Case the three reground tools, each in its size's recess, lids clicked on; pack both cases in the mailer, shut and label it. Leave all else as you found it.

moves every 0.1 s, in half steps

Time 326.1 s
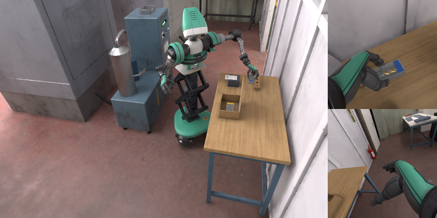C539 R497760639570561463456497410096t515488623i521606624m504606625r487607622l472604602e479798733 L682795708487593466407500535038t514481624i523427625m507427625r490457556l478459551e670732817

L394478455e519514441
L396482454
L397482452
L395486453
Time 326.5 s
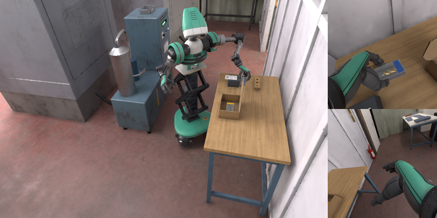C539 R497761639570561463456497410096t515488623i521606624m504606625r487607622l472604602e479798733 L660792698487593466407500536038t514481624i523427625m507427625r490457556l478459551e674736803

L396486450500500500500
L397488447e498520386
L398490444e489516382
L401492443500500500500e477518379
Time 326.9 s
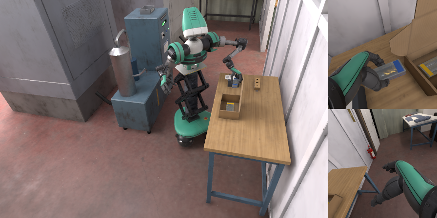C539 R497760639570561463456497410096t515488623i521606624m504606625r487607622l472604602e479798733 L641790688488593466406501535038t514481624i523427625m507427625r490457556l478459551e674740779

L402494440e463520380
L405496436498498501500e454516384
L406496431
L413500426499498498500
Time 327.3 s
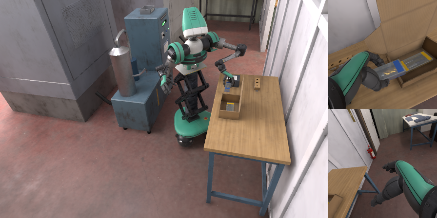C539 R497761639570561463456497410096t515488623i521606624m504606625r487607622l472604602e479798733 L618789673488593465406501534038t514481624i523427625m507427625r490457556l478459551e665744754

L421502419
L438504408e428502416
L457508398499498498500e430496428
L488508396e438496444
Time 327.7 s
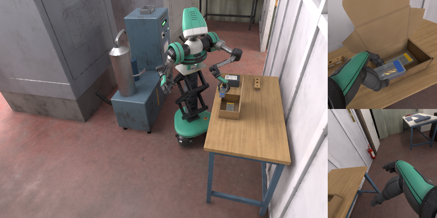C539 R496761639570561463456497410096t515488623i521606624m504606625r487607622l472604602e479798733 L605791654490593465406502533038t514481624i523427625m507427625r490457556l478459551e649746736

L522508399497498499500e454494463
L548504413497498499500e470492477
L554502434e481496485
L543500460e495496496
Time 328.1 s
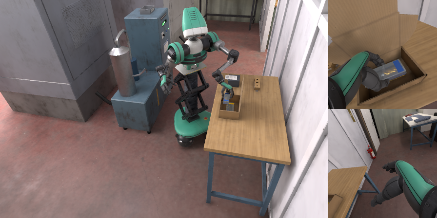C539 R496761639570561463456497410096t515488623i521606624m504606625r487607622l472604602e479798733 L610793636491593465405503532038t514481624i523427625m507427625r490457556l478459551e641745730

L523498484497500499500
hold
hold
hold
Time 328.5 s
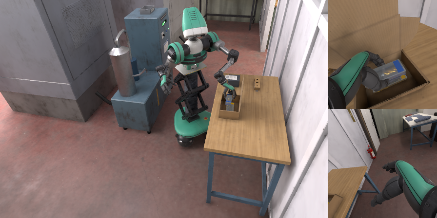C539 R496761639570561464456497410096t515488623i521606624m504606625r487607622l472604602e479798733 L614793633492593464405503531038t514481624i523427625m507427625r490457556l478459551e641744729

hold
L509520500502500504500
L516546501502500508500
L516562501502500508500
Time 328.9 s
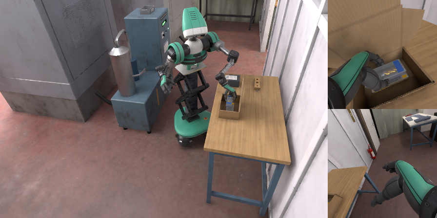C539 R496761639570561464456497410096t515488623i521606624m504606625r487607622l472604602e479798733 L616800633488593465405500531038t514481624i523427625m507427625r490457556l478459551e641747730

L510560502500500504500
L503554501
L501546502e491516500
L500532500t506465488i499518496r499500500e493508499
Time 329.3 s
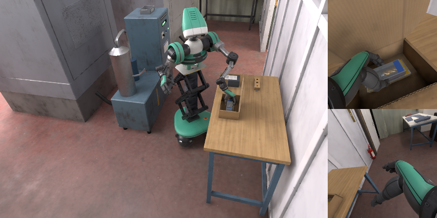C539 R497760639570561464456497410096t515488623i521606624m504606625r487607622l472604602e479798733 L617811633487593466405499531038t514481624i523427625m507427625r490457556l478459551e640752731

L501520502e496506500
L501508502e498504501
hold
hold
L498500501t502473493i498514497m499513496
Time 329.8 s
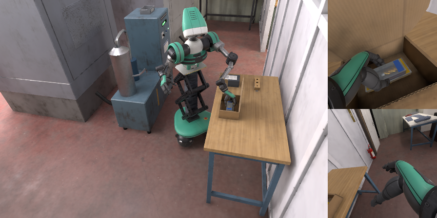C539 R497761639570561464456497410096t515488623i521606624m504606625r487607622l472604602e479798733 L617813633487593465405499531038t516481624i525427625m507427625r490457556l478459551e639753731

Lt501491498i499505499m499505499
Lt500501500i500499500m500499500
Lt500501500i500499500m500499500
Lt500501500i500498500m500498500
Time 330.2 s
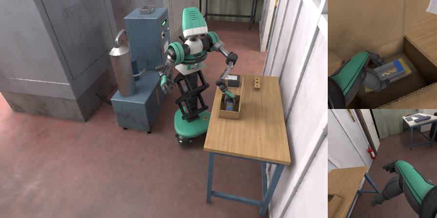C539 R497761639570561464456497410096t515488623i521606624m504606625r487607622l472604602e479798733 L617813633487593465405499531042t516483624i524426625m507426625r490457556l478459551e639753731

Lt500501500i500498500m500498500
Lt500506500i500495500m500495500r500501501l500501501
Lt500507500i500492500m500492500r500501502l501502503
Lt500505500i500495500m500494500r500502506l501502505
Lt499502500i499498500m500498500r500501504
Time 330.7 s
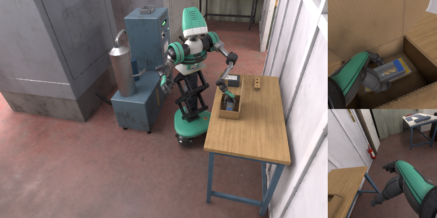C539 R496761639570561464456497410096t515488623i521606624m504606625r487607622l472604602e479798733 L617814633487593465405499531056t516489624i524418626m507418625r490459559l479461554e639753731

Lt499500500r501502504
Lr500502503l500500502
Lt500499500r500501503
Lm499500500l500500502
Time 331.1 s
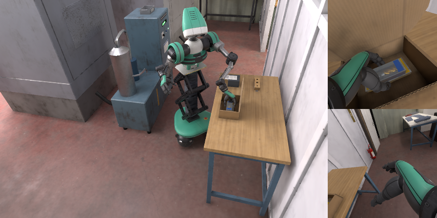C539 R496761639570561464456497410096t515488623i521606624m504606625r487607622l472604602e479798733 L617814633487593465405499531056t515489624i523418626m507418625r490461564l478461557e639753731

Lr500499502
Ll501500502
L500496500
L500476500r500500501
L500454500
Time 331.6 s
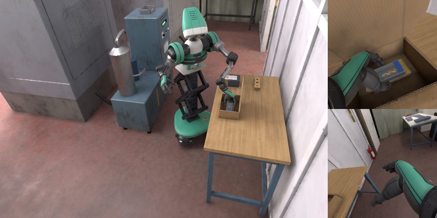C539 R497761639570561464456497410096t515488623i521606624m504606625r487607622l472604602e479798733 L617810633487593465405499531056t515489624i523418626m506418625r490460566l479461559e640752731

L501430502
L500414500e516462496
L500416500e513460495
L500432500e510468497
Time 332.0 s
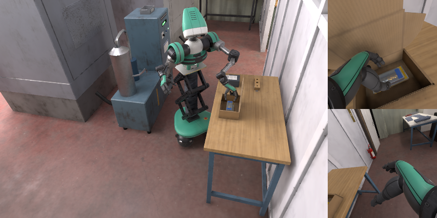C539 R496761639570561464456497410096t515488623i521606624m504606625r487607622l472604602e479798733 L617794633487593465405499531056t515489624i523418626m506418625r490460566l479461560e643746731

L500460500
hold
hold
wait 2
L489486523495502503500
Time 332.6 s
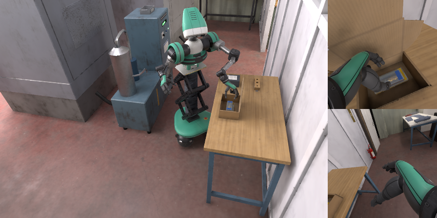C539 R497761639570561463456497410096t515488623i521606624m504606625r487607622l472604602e479798733 L617791633487593465405499531056t515489624i523418626m506418625r490460566l479461560e643743731

L482472548489504505500
L482454570484508508500
L488442582480510510500e568492562
L502434587479510511500e572488575
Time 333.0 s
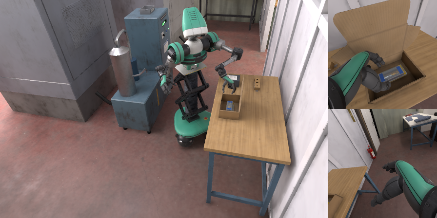C539 R496761639570561464456497410096t515488623i521606624m504606625r487607622l472604602e479798733 L613784643482589458406498535056t515489624i523418626m506418625r490460566l479461560e654743740

L518430583479510511500e571486587
L537430578479512511500e568486602
L554432571479512511500e564484616
L570438563479512511500e556482628
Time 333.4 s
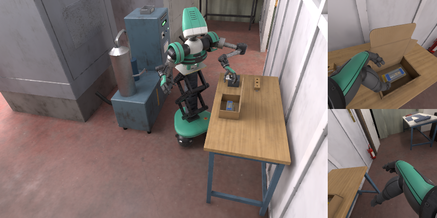C539 R496760639570561464456497410096t515488623i521606624m504606625r487607622l472604602e479798733 L619767661471578445410497544056t515489624i523418626m506418625r490460566l479461560e668740761

L583448557480510510500e544484635
L593458547480510510500e529480636
L600466539482510509500
L605476534484508508500
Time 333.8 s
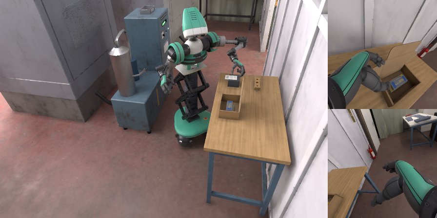C539 R497761639570561464456497410096t515488623i521606624m504606625r487607622l472604602e479798733 L635758670462568437413498550056t515489624i523418626m506418625r490460566l479461560e675736789

L604482528484508508500
L591492521488506506500
L572494513491504505500
L539498507495502503500
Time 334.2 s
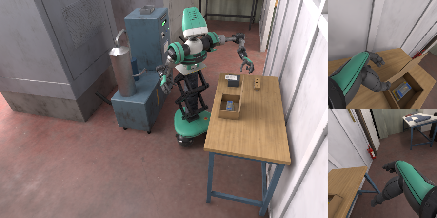C539 R497760639570561463456497410096t515488623i521606624m504606625r487607622l472604602e479798733 L657755675455559433416499555056t515489624i523418626m506418625r490460566l479461560e674733805

hold
hold
hold
L500500500
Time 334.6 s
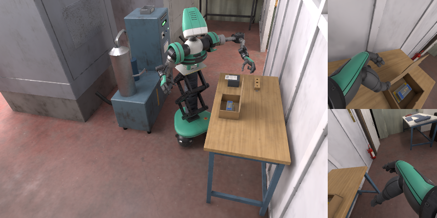C539 R496761639570561464456497410096t515488623i521606624m504606625r487607622l472604602e479798733 L658755676455558432416499555056t515489624i523418626m506418625r490460566l479461560e673733806

hold
B500497503
B500491508
B501484514
B501478520
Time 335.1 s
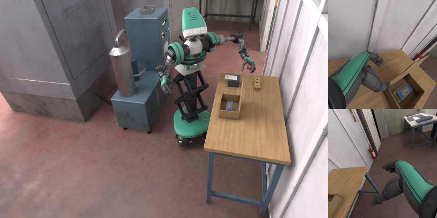C539 R497760637571561465458497409096t515488623i521606624m504606625r487607622l472604602e476798730 L658755677456558431415499553056t515489624i523418626m506418625r490460566l479461560e670733807

B501471526
B502465532
B503460536
B503456541
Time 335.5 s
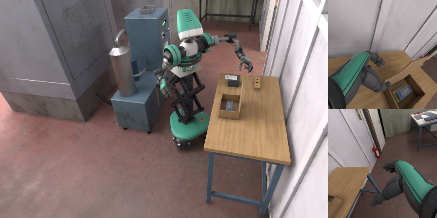C539 R497760625574561471466497406096t515488623i521606624m504606625r487607622l472604602e468798716 L654755679463558428411499545056t515489624i523418626m506418625r490460566l479461560e654733810

B503451545
B504446549
B505443551
B505441554
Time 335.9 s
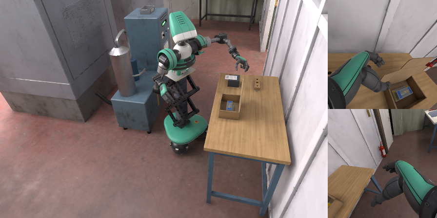C539 R499760609577561481478497403096t515488623i521606624m504606625r487607622l472604602e459798693 L648755682472558424406499534056t515489624i523418626m506418625r490460566l479461560e629733812

B505439556
B505437557
B505437557
B505437556
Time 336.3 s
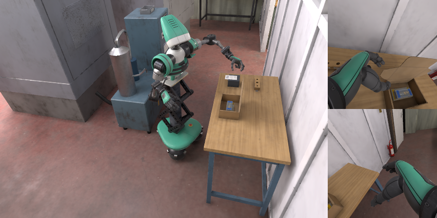C539 R505760586579561495496497400096t515488623i521606624m504606625r487607622l472604602e451798664 L638755684486558420401499516056t515489624i523418626m506418625r490460566l479461560e599733809

B505438556
B505440554
B505443552
B504446549
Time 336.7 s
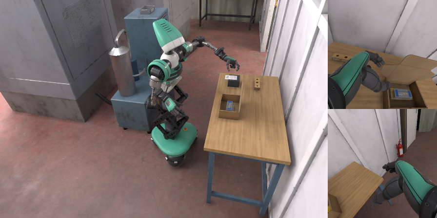C539 R514761566579561508512497401096t515488623i521606624m504606625r487607622l472604602e448798635 L630755685499558419400499500056t515489624i523418626m506418625r490460566l479461560e572733802

B503450546
B503454542
B503459538
B502464532
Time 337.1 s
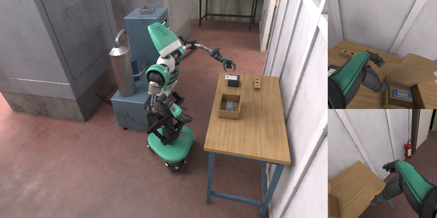C539 R522761554577561517523497403096t515488623i521606624m504606625r487607622l472604602e450798612 L624755685509558419401499489056t515489624i523418626m506418625r490460566l479461560e551733794

B502470527
B501476522
B501483516
B500489509
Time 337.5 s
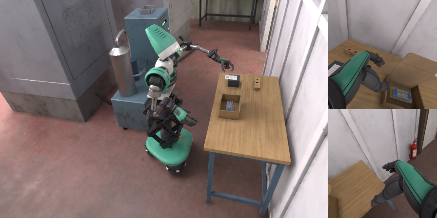C539 R529761545576561523531497405096t515488623i521606624m504606625r487607622l472604602e451798600 L620755684515558420402499481056t515489624i523418626m506418625r490460566l479461560e540733789

hold
hold
hold
hold
